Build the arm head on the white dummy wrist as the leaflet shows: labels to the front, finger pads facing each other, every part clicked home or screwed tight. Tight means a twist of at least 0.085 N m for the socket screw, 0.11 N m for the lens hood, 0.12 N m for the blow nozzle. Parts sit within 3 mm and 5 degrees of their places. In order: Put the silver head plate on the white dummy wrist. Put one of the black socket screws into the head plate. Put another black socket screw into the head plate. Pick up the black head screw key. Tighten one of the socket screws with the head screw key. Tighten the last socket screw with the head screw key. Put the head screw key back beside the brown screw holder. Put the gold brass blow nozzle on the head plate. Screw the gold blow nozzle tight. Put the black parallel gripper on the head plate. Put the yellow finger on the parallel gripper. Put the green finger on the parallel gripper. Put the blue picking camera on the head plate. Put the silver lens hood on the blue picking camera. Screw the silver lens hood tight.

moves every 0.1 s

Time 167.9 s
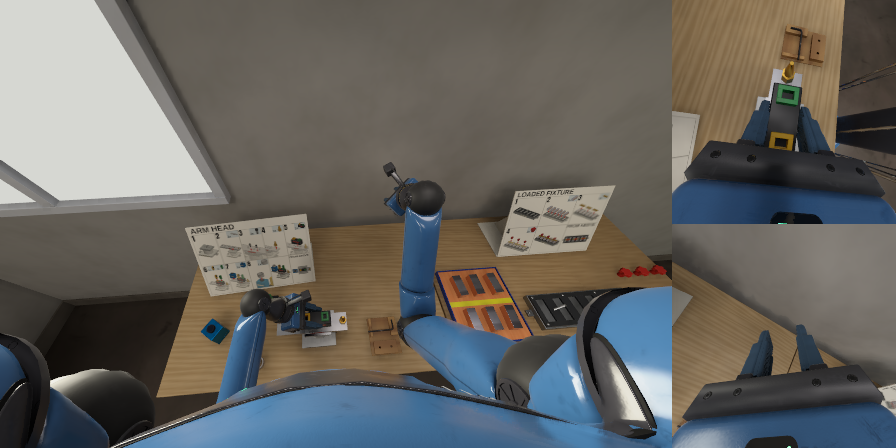C552 R546627376496571571568450554035e552647283 L488688300563578504507500400039e444650218

hold
L500499499
hold
hold
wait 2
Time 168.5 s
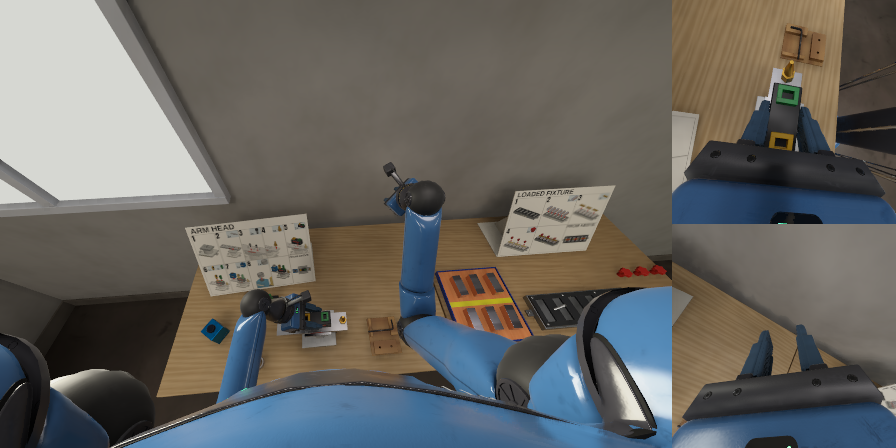C552 R546627376496571571568450554035e552647283 L488688300563578504507500400039e444650218

L500500500
L501501499500501500500
hold
L501500499
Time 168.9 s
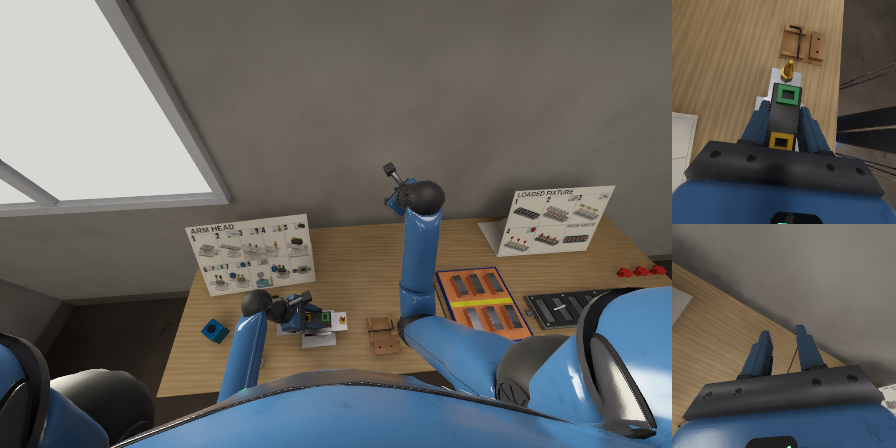C552 R546627376496571571568450554035e552647283 L488689300563578504507500400039e444650218

L500503500
L500506500
L500507500
L500508499
